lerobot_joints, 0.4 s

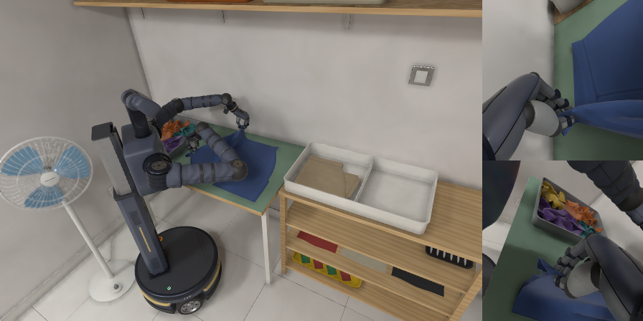R joints 81 14 -76 122 92 -61 -3, 264 118 934, -7 9 -99, -33 94 11, 2, tips 14 35 123, 22 52 125, 5 52 125, -13 47 121, -28 49 110. L joints 78 54 -75 81 83 -61 -6, 636 312 864, -5 7 -100, -86 51 8, 2, tips 17 -32 125, 22 -49 125, 4 -48 126, -13 -47 122, -28 -49 109. Torso joints 585. Base. Camera 107 -1300 1880, 23 77 -60, 93 -35 -9
{"right_j1.pos": 81.0, "right_j2.pos": 14.3, "right_j3.pos": -76.1, "right_j4.pos": 122.1, "right_j5.pos": 92.4, "right_j6.pos": -61.2, "right_j7.pos": -2.7, "right_grip.pos": 2, "right_thumb_x.pos": 14.5, "right_thumb_y.pos": 35.4, "right_thumb_z.pos": 123.3, "right_index_x.pos": 21.5, "right_index_y.pos": 52.4, "right_index_z.pos": 125.3, "right_middle_x.pos": 4.6, "right_middle_y.pos": 52.1, "right_middle_z.pos": 125.4, "right_ring_x.pos": -13.0, "right_ring_y.pos": 47.4, "right_ring_z.pos": 121.4, "right_little_x.pos": -27.7, "right_little_y.pos": 49.1, "right_little_z.pos": 109.5, "left_j1.pos": 78.1, "left_j2.pos": 54.2, "left_j3.pos": -74.9, "left_j4.pos": 81.3, "left_j5.pos": 83.4, "left_j6.pos": -61.5, "left_j7.pos": -5.6, "left_grip.pos": 2, "left_thumb_x.pos": 17.3, "left_thumb_y.pos": -31.7, "left_thumb_z.pos": 125.1, "left_index_x.pos": 22.3, "left_index_y.pos": -49.3, "left_index_z.pos": 125.3, "left_middle_x.pos": 3.6, "left_middle_y.pos": -47.8, "left_middle_z.pos": 126.1, "left_ring_x.pos": -12.7, "left_ring_y.pos": -47.4, "left_ring_z.pos": 121.7, "left_little_x.pos": -28.0, "left_little_y.pos": -48.7, "left_little_z.pos": 109.3, "t1.pos": 584.7, "forward.pos": 0.0, "left.pos": 0.0, "turn_left.pos": 0.0}

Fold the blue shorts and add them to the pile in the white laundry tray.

{"right_j1.pos": 77.6, "right_j2.pos": 23.7, "right_j3.pos": -69.8, "right_j4.pos": 121.6, "right_j5.pos": 103.0, "right_j6.pos": -63.6, "right_j7.pos": -15.2, "right_grip.pos": 0, "right_thumb_x.pos": 16.2, "right_thumb_y.pos": 46.9, "right_thumb_z.pos": 119.6, "right_index_x.pos": 20.5, "right_index_y.pos": 44.3, "right_index_z.pos": 122.1, "right_middle_x.pos": 4.2, "right_middle_y.pos": 48.5, "right_middle_z.pos": 122.9, "right_ring_x.pos": -12.8, "right_ring_y.pos": 46.9, "right_ring_z.pos": 121.2, "right_little_x.pos": -27.6, "right_little_y.pos": 49.0, "right_little_z.pos": 109.5, "left_j1.pos": 80.8, "left_j2.pos": 48.2, "left_j3.pos": -76.1, "left_j4.pos": 77.4, "left_j5.pos": 80.6, "left_j6.pos": -65.4, "left_j7.pos": -2.3, "left_grip.pos": 0, "left_thumb_x.pos": 16.6, "left_thumb_y.pos": -50.3, "left_thumb_z.pos": 119.1, "left_index_x.pos": 20.3, "left_index_y.pos": -39.7, "left_index_z.pos": 121.2, "left_middle_x.pos": 4.4, "left_middle_y.pos": -42.3, "left_middle_z.pos": 123.2, "left_ring_x.pos": -12.5, "left_ring_y.pos": -47.8, "left_ring_z.pos": 122.1, "left_little_x.pos": -27.9, "left_little_y.pos": -49.1, "left_little_z.pos": 109.4, "t1.pos": 584.6, "forward.pos": 0.0, "left.pos": 0.0, "turn_left.pos": 0.0}
